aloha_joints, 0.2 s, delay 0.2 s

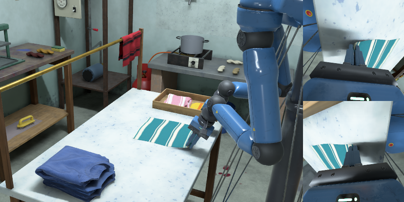R joints -43 -32 132 -16 -83 -47, 284 -107 24, 40 0 -92, -92 0 -40, 2. L joints -46 -31 132 -17 -85 -45, 284 99 25, 40 1 -92, 92 0 40, 7. Torso joints 670. Base. Camera -20 1345 759, 34 -85 -39, -92 -39 5
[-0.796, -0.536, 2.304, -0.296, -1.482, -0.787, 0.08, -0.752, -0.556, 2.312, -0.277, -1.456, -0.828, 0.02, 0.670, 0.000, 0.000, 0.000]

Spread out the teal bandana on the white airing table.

[-0.801, -0.540, 2.306, -0.289, -1.489, -0.782, 0.05, -0.759, -0.561, 2.313, -0.272, -1.460, -0.822, 0.00, 0.670, 0.000, 0.000, 0.001]
